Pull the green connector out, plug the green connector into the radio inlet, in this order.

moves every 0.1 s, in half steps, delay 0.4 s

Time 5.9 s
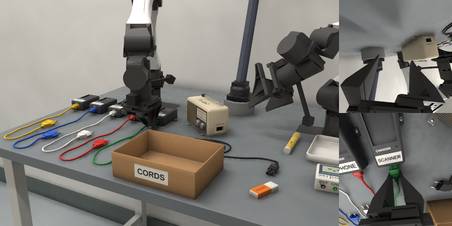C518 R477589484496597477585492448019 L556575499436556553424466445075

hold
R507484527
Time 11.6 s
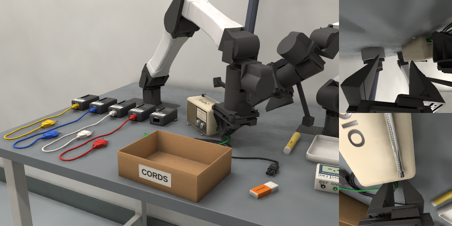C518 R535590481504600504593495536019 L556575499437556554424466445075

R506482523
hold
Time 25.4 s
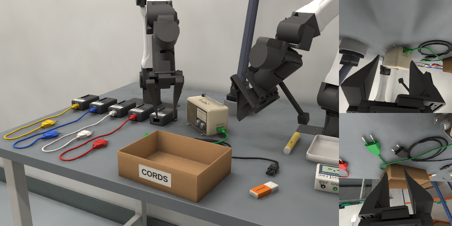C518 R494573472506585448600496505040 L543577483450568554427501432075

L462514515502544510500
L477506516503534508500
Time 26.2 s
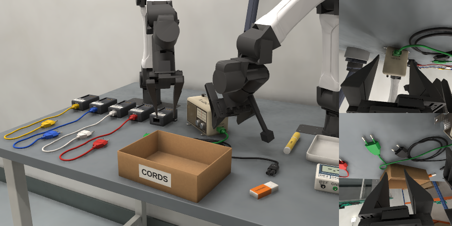C518 R494573472506585448600496505040 L531583483468566568408497460075

L500516517502504496500
L506538523499502491469
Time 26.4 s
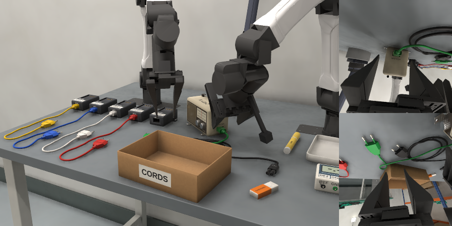C518 R494573472506585448600496505040 L531583483469566568408497462075

L506550525498502490500
L506558523496500488492
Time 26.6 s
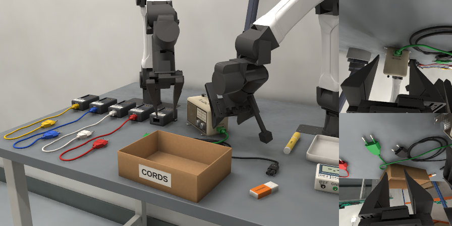C518 R494573472506585448600496505040 L531583483470566569408497462073

L503552515
L505544507
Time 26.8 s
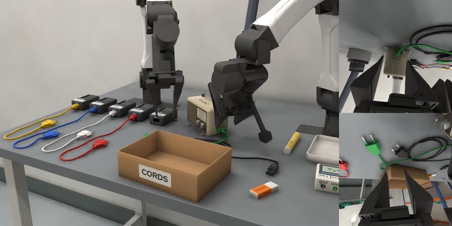C518 R494573472506585448600496505040 L531583484470566569407497463042

hold
hold
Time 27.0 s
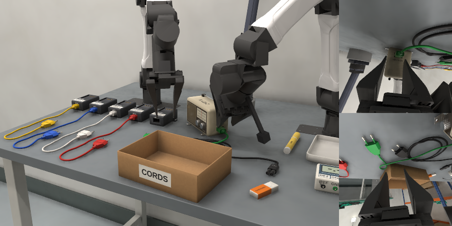C518 R494573472506585448600496505040 L531585487471566569407498464034

L510526503
L510524503499500491466
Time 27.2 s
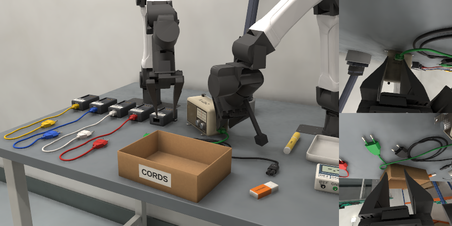C518 R494573472506585448600496505040 L530587487471567569407498464034

hold
hold
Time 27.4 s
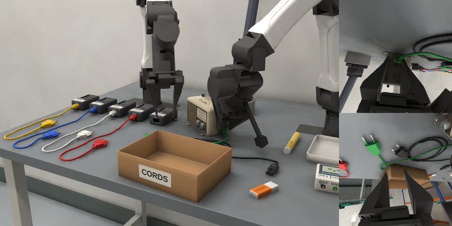C518 R494573472506585448600496505040 L530588487471567568407498463034

hold
L520520511
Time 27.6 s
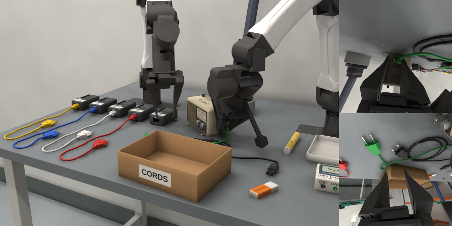C518 R494573472506585448600496505040 L530588487471567568407497463028

L514506524507502493500
L508490539515504497500
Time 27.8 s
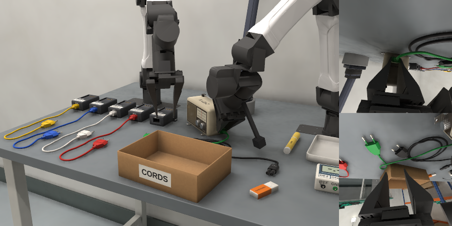C518 R494573472506585448600496505040 L528588487469567568407495463019

L501474553522508504500
L496458571529510509500
L493440598542514515500
L489420627555520520500
L486400654570526524500
L487380680584532529500
L487360705599538533500
L491340724610544538500
L492338728611548539500
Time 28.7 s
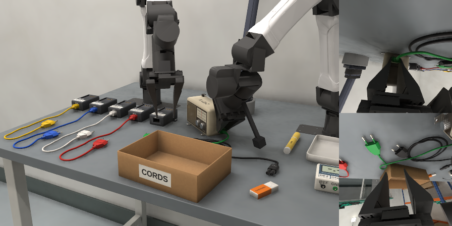C518 R494573472506585448600496505040 L528587487469567567407494463019

L491342724
L487366697599544533500
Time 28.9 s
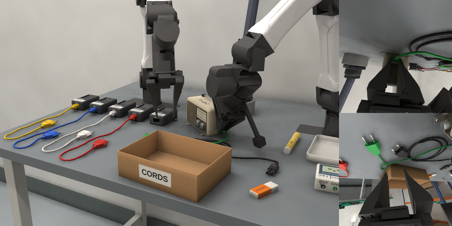C518 R494573472506585448600496505040 L527587487468567567408494462019

L484394665587538527500
L486416637573532520500
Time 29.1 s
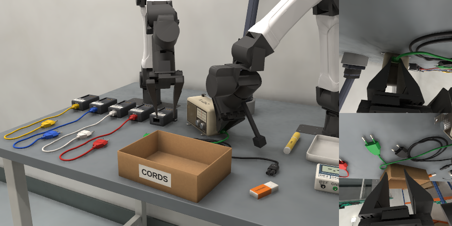C518 R494573472506585448600496505040 L527587488467566567408494460019

L488438611559526515500
L493456583546518509500
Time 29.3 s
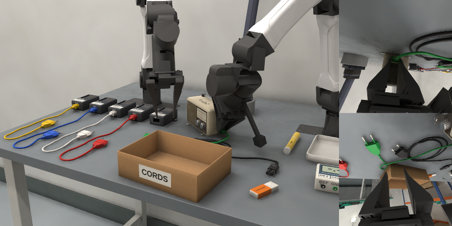C518 R494573472506585448600496505040 L527587488467566567408494461019

L496472557532512504500
L501490526519506499500
L506504498507502495500
L511512478496500491500
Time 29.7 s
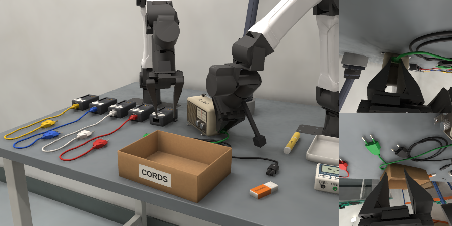C518 R494573472506585448600496505040 L527587487469567567408495462019

L517518461488496489500
L517520459486496488500
L516518467
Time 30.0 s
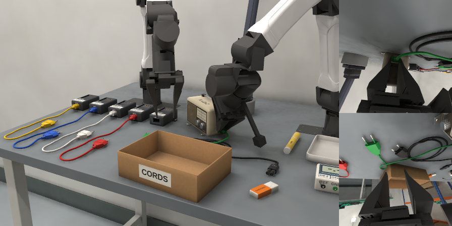C518 R494573472506585448600496505040 L529588487470568567407496462019

L509508489495498493500
L505498511503500498500
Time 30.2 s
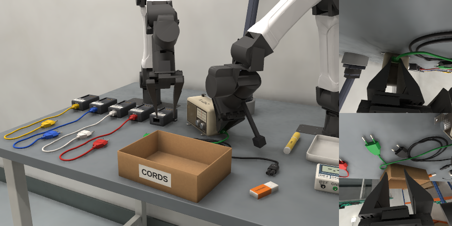C518 R494573472506585448600496505040 L529588486470568567407497462019

L504496517504502499500
hold
hold
L508498511503500498511
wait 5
L507498507
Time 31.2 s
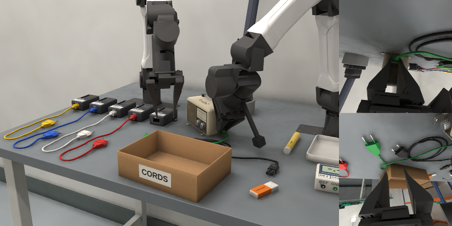C518 R494573472506585448600496505040 L528588486470568567407496463019

L505504494499500496500
L505510479497500495500
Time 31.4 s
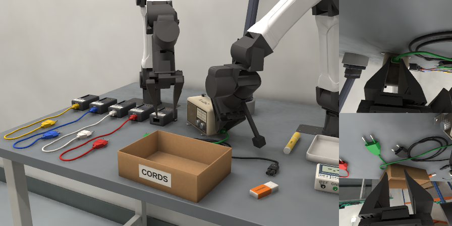C518 R494573472506585448600496505040 L528588486470568567407496463030

L504512475495498493500
L504512475
L501510477494500495500
hold
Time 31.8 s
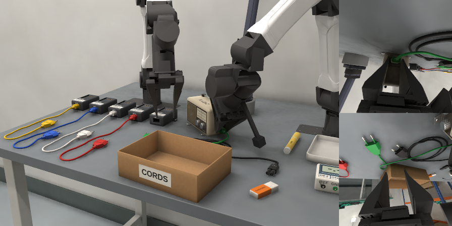C518 R494573472506585448600496505040 L529588486470568567407496463030

hold
hold
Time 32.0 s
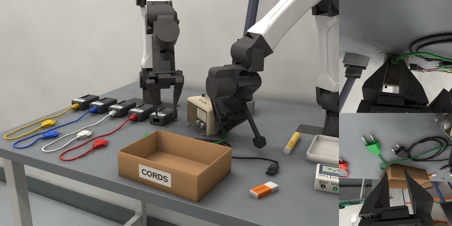C518 R494573472506585448600496505040 L529589485471568567407497462030

hold
L499506488495500496470
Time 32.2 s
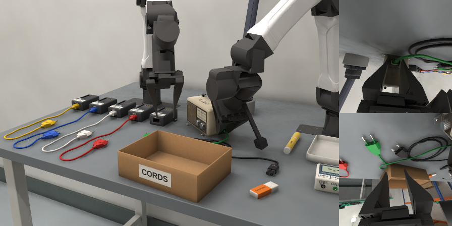C518 R494573472506585448600496505040 L529589484471569567407498462030

hold
hold
hold
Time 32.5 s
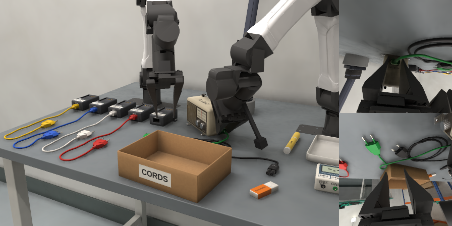C518 R494573472506585448600496505040 L529589484471569566407497462030

L499504491498500497500
L496494505502500503500
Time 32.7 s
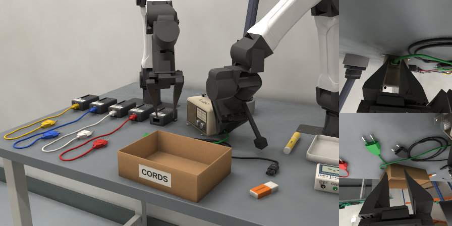C518 R494573472506585448600496505040 L529589484471569566407497462019

L492482523507502510500
L487468551520506515500
L481454581535510519500
L478436608549516524500
L475418638564522528500
L474396665579528532500
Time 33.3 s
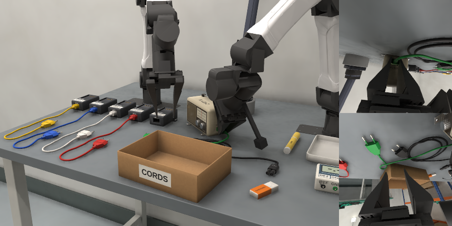C518 R494573472506585448600496505040 L529589485471569566407497463019

L474374689594534537500
L479352713608540542500
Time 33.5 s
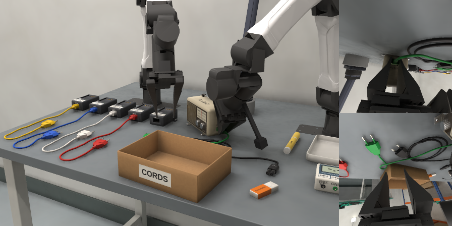C518 R494573472506585448600496505040 L529588485470568567407496462019

L481334731621544544500
L487330732623546543500
L488334726620546543500
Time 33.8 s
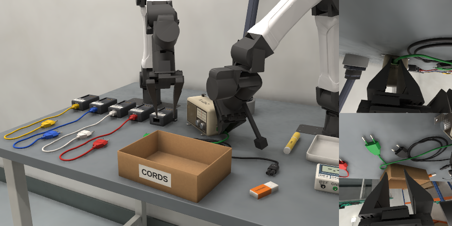C518 R494573472506585448600496505040 L528588486469568567407495462019

L481356699608542539500
L478384667595536531500
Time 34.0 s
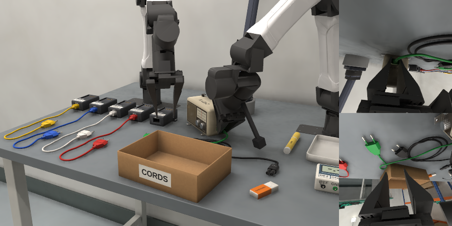C518 R494573472506585448600496505040 L527588487468567567408494461019

L483406639580530524500
L486426612565522520500
L489446586552516515500
L491464557537510511500
L496480529523504506500
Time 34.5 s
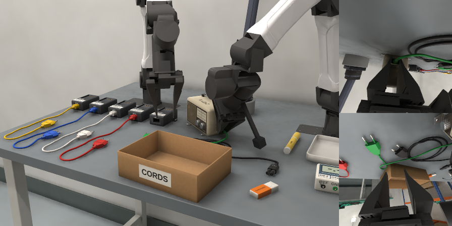C518 R494573472506585448600496505040 L527588487468567567408494462019

L500496500510498500500
L507508471497494495500
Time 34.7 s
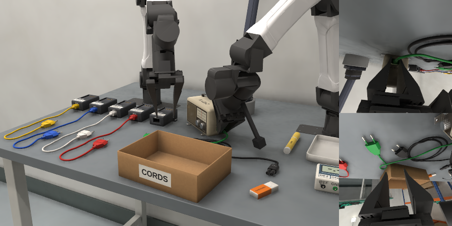C518 R494573472506585448600496505040 L529589485471568567407497463019

L512516448484490492500
L512518448483490490500
L510516451484492492500
L504506475492494499500
L498494497500496503500
L497492502502498503500
hold
hold
L499494498501498502517
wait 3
L500492497501496502539
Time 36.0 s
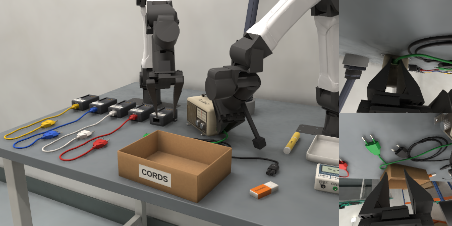C518 R494573472506585448600496505040 L529589485471569567407497463019

L505486494500492500500
L514476488499486498500
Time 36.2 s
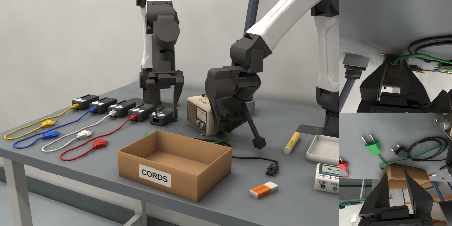C518 R494573472506585448600496505040 L529589485471569567407497463036

L520464476496476501500
L526454464494466502500
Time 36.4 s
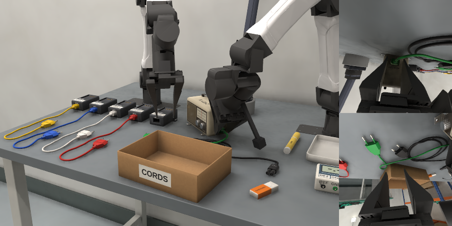C518 R494573472506585448600496505040 L529589485471569567407497463046

L540452462494458502500
L546456465493452500500
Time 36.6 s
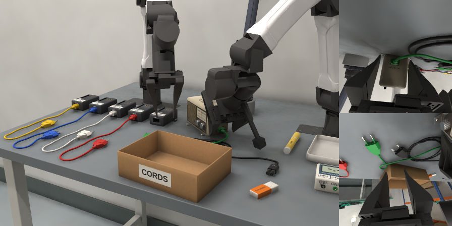C518 R494573472506585448600496505040 L529589485471569567407497462075

L556464473494448499500
L562472484496446498500
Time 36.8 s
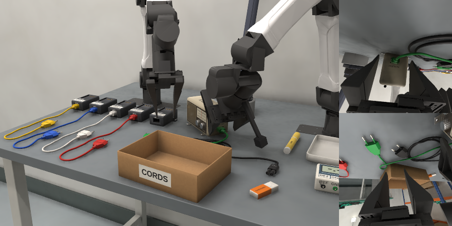C518 R494573472506585448600496505040 L530586484468569565409496459075

L560480487498448497500
L555488491499450496500
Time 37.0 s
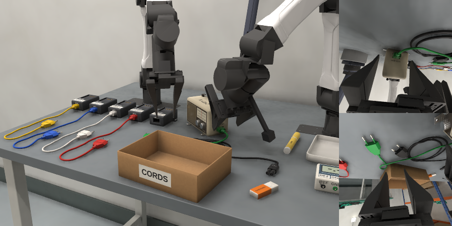C518 R494573472506585448600496505040 L532582481461569561413495451075

L540494491499458496500
L529500492499466496500
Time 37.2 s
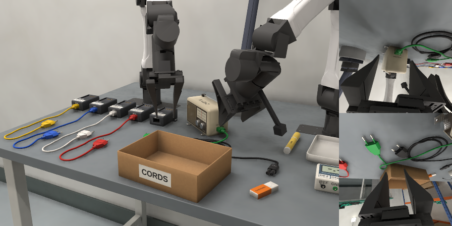C518 R494573472506585448600496505040 L537579480454569556419494442075

hold
L509506489499482498500
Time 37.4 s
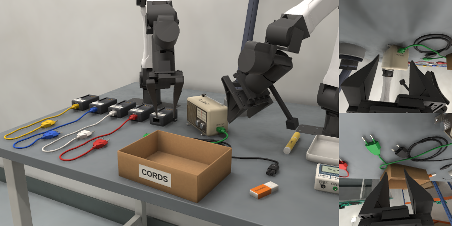C518 R494573472506585448600496505040 L542577481448569551426493433075

L505506489
hold
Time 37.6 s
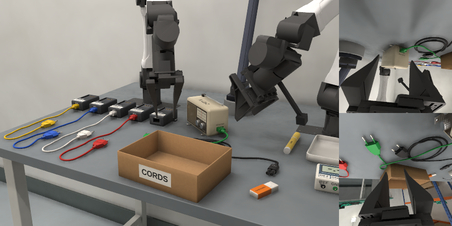C518 R494573472506585448600496505040 L545576481445569546432494427075

hold
hold
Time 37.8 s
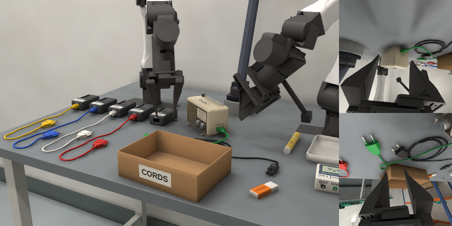C518 R494573472506585448600496505040 L546575481443569544435495424075

hold
hold
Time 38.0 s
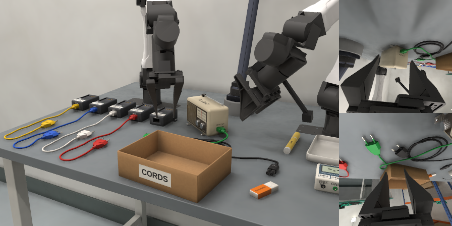C518 R494573472506585448600496505040 L546576481443569544436496423075

hold
hold
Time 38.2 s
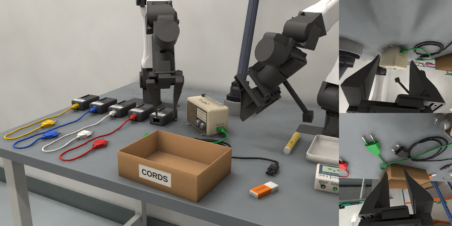C518 R494573472506585448600496505040 L546576481443569544437496423075

hold
hold
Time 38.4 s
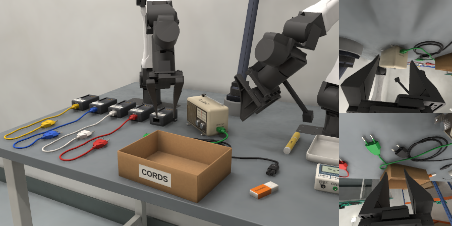C518 R494573472506585448600496505040 L546576481442569544437496423075

hold
hold
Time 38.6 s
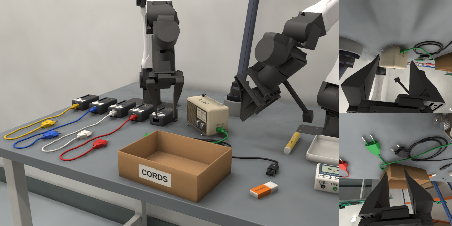C518 R494573472506585448600496505040 L546576481442569544437496423075

hold
hold
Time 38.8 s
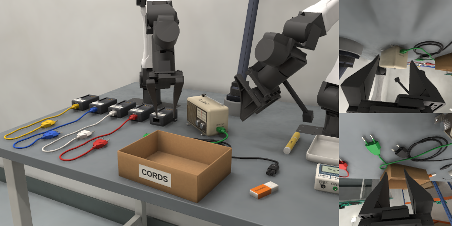C518 R494573472506585448600496505040 L546576481442569544437496423075

done
